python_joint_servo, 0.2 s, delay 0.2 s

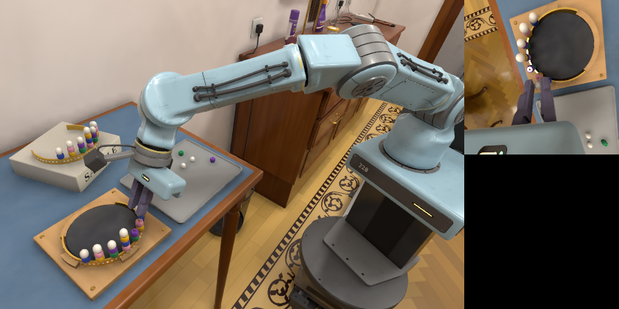R joints 1 66 -32 50 -111 -64 -35, 813 -122 874, 40 13 -91, 29 -96 -1, 12. Torso joints 476. Camera 905 257 1289, -49 -62 -61, -83 55 10
arm.servo_j([0.014, 1.149, -0.554, 0.869, -1.944, -1.110, -0.618])
arm.gripper.move(0.012)
torso.move(0.476)

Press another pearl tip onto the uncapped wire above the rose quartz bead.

arm.servo_j([0.006, 1.172, -0.557, 0.863, -1.943, -1.085, -0.627])
arm.gripper.move(0.007)
